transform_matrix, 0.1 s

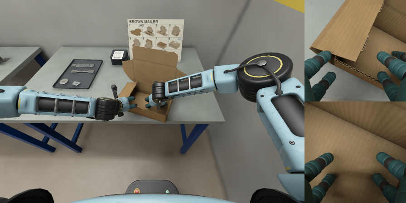R 547 -21 876, 42 5 -90, 12 -99 0, 62, tips 19 -39 131, 19 39 131, -19 35 131, -19 -41 131. L 502 135 934, 66 -11 -75, 9 -97 22, 65, tips 18 39 131, 19 -42 131, -19 -39 131, -19 45 133. Base. Head 0 52. Camera 127 0 1433, 61 0 -79, 0 -100 0
right matrix: 0.897 0.122 0.425 0.547 0.111 -0.993 0.051 -0.021 0.428 0.002 -0.904 0.876; gripper: 0.062; thumb: 0.019 -0.039 0.131; index: 0.019 0.039 0.131; middle: -0.019 0.035 0.131; ring: -0.019 -0.041 0.131
left matrix: 0.749 0.086 0.656 0.502 0.207 -0.972 -0.109 0.135 0.629 0.218 -0.747 0.934; gripper: 0.065; thumb: 0.018 0.039 0.131; index: 0.019 -0.042 0.131; middle: -0.019 -0.039 0.131; ring: -0.019 0.045 0.133
base: 0.000 0.000 0.000
head: -0.001 0.909

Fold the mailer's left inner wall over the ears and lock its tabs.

right matrix: 0.895 0.122 0.428 0.548 0.111 -0.993 0.050 -0.021 0.431 0.003 -0.902 0.873; index: 0.019 0.038 0.131; middle: -0.019 0.036 0.131; ring: -0.019 -0.043 0.132
left matrix: 0.752 0.078 0.654 0.491 0.196 -0.975 -0.108 0.141 0.629 0.209 -0.748 0.961; gripper: 0.062; thumb: 0.018 0.040 0.131; index: 0.019 -0.039 0.131; ring: -0.019 0.039 0.132
